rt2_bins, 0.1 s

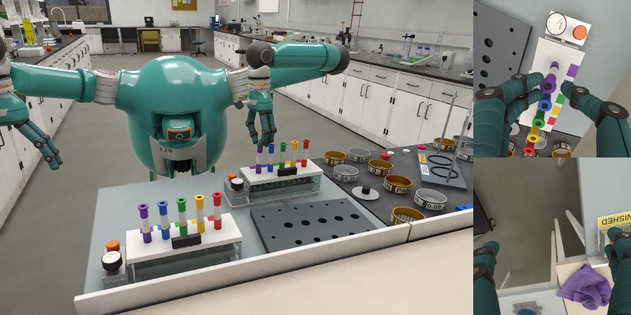R 553 -316 237, 1 0 -100, 0 100 0, 126, tips 0 -75 146, 12 74 147, -12 74 147. L 381 238 191, 6 2 -100, -92 -40 -6, 20, tips 0 19 146, 12 -18 146, -12 -18 147. Camera 1217 45 527, -90 14 -41, 15 99 1

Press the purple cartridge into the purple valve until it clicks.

0 128 128 128 128 128 128 0 128 128 128 128 128 128 128 128 128 128 128 128 128 128 128 228 128 124 128 128 130 129 128 132 128
